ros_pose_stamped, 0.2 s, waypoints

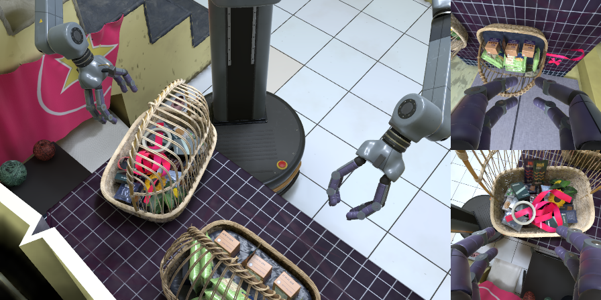R 342 -426 936, 18 38 -91, 90 -44 0, 115, tips 22 -67 176, 22 67 176, -22 68 176, -22 -67 176. L 841 162 1106, 45 -58 -68, 70 70 -13, 30, tips 22 25 176, 22 -24 176, -22 -25 176, -22 25 176. Camera 1405 -149 2202, -56 3 -83, 7 100 -1
right_pose: {position: {x: 0.3423, y: -0.4264, z: 0.9364}, orientation: {x: -0.828, y: -0.517, z: -0.182, w: 0.115}}
right_gripper: {position: 0.1151}
right_thumb: {thumb_x: 0.0221, thumb_y: -0.0674, thumb_z: 0.1760}
right_index: {index_x: 0.0221, index_y: 0.0668, index_z: 0.1763}
right_middle: {middle_x: -0.0221, middle_y: 0.0677, middle_z: 0.1757}
right_ring: {ring_x: -0.0221, ring_y: -0.0674, ring_z: 0.1762}
left_pose: {position: {x: 0.8413, y: 0.1616, z: 1.1062}, orientation: {x: 0.328, y: 0.855, z: -0.207, w: 0.344}}
left_gripper: {position: 0.0298}
left_thumb: {thumb_x: 0.0221, thumb_y: 0.0247, thumb_z: 0.1758}
left_index: {index_x: 0.0221, index_y: -0.0242, index_z: 0.1759}
left_middle: {middle_x: -0.0221, middle_y: -0.0249, middle_z: 0.1756}
left_ring: {ring_x: -0.0221, ring_y: 0.0248, ring_z: 0.1759}

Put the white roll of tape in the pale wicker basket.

finished: true
